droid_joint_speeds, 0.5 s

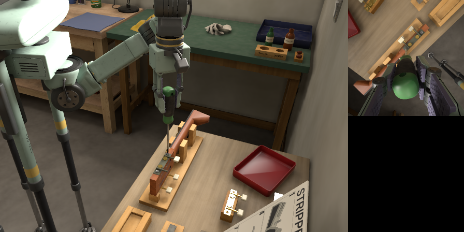R joints -22 118 59 90 58 115 -19, 587 -229 278, 0 -4 -100, -90 -43 1, 33. Torso joints 617. Base. Camera 626 -892 689, -3 82 -57, 100 5 3

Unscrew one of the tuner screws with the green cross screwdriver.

[0.00, -0.01, 0.00, 0.02, 0.01, -0.01, 2.20, 0.81, 0.004, 0.000, 0.000, 0.000]
